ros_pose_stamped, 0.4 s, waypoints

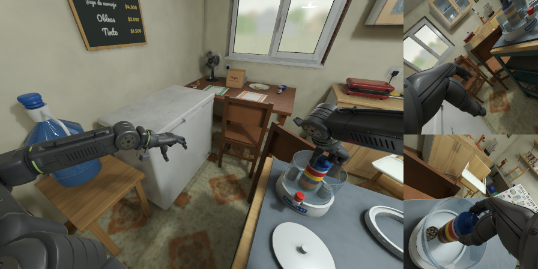R 631 -126 190, 0 0 -100, 61 -80 0, 46, tips 12 10 104, 21 68 105, 5 68 105, -8 34 48, -18 34 43. L 457 350 159, 28 -12 -95, -87 39 -30, 72, tips 12 3 104, 20 -81 105, 5 -82 105, -9 -34 55, -18 -33 50. Base. Head 30 35. Camera 129 45 558, 71 40 -58, 50 -87 0
right_pose: {position: {x: 0.6309, y: -0.1263, z: 0.1902}, orientation: {x: 0.947, y: 0.320, z: -0.003, w: 0.001}}
right_gripper: {position: 0.0459}
right_thumb: {thumb_x: 0.0125, thumb_y: 0.0098, thumb_z: 0.1044}
right_index: {index_x: 0.0210, index_y: 0.0680, index_z: 0.1055}
right_middle: {middle_x: 0.0051, middle_y: 0.0684, middle_z: 0.1051}
right_ring: {ring_x: -0.0081, ring_y: 0.0343, ring_z: 0.0477}
right_little: {little_x: -0.0179, little_y: 0.0338, little_z: 0.0435}
left_pose: {position: {x: 0.4572, y: 0.3501, z: 0.1590}, orientation: {x: -0.538, y: 0.829, z: -0.129, w: 0.084}}
left_gripper: {position: 0.0720}
left_thumb: {thumb_x: 0.0122, thumb_y: 0.0032, thumb_z: 0.1045}
left_index: {index_x: 0.0205, index_y: -0.0812, index_z: 0.1054}
left_middle: {middle_x: 0.0053, middle_y: -0.0817, middle_z: 0.1053}
left_ring: {ring_x: -0.0086, ring_y: -0.0337, ring_z: 0.0553}
left_little: {little_x: -0.0177, little_y: -0.0329, little_z: 0.0502}
base: {forward: 0.0000, left: 0.0000, turn_left: 0.000}
head: {pan: 0.520, tilt: 0.618}

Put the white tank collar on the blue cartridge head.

right_pose: {position: {x: 0.6316, y: -0.1236, z: 0.1922}, orientation: {x: 0.944, y: 0.329, z: 0.002, w: 0.001}}
right_gripper: {position: 0.0482}
right_thumb: {thumb_x: 0.0125, thumb_y: 0.0087, thumb_z: 0.1044}
right_index: {index_x: 0.0209, index_y: 0.0692, index_z: 0.1054}
right_middle: {middle_x: 0.0050, middle_y: 0.0696, middle_z: 0.1052}
right_ring: {ring_x: -0.0082, ring_y: 0.0340, ring_z: 0.0482}
right_little: {little_x: -0.0176, little_y: 0.0338, little_z: 0.0435}
left_pose: {position: {x: 0.4574, y: 0.3503, z: 0.1588}, orientation: {x: -0.538, y: 0.829, z: -0.129, w: 0.084}}
left_thumb: {thumb_x: 0.0122, thumb_y: 0.0031, thumb_z: 0.1045}
left_index: {index_x: 0.0204, index_y: -0.0814, index_z: 0.1053}
left_middle: {middle_x: 0.0053, middle_y: -0.0824, middle_z: 0.1053}
left_ring: {ring_x: -0.0087, ring_y: -0.0338, ring_z: 0.0545}
left_little: {little_x: -0.0182, little_y: -0.0329, little_z: 0.0504}
base: {forward: 0.0001, left: -0.0003, turn_left: 0.000}
head: {pan: 0.519, tilt: 0.619}
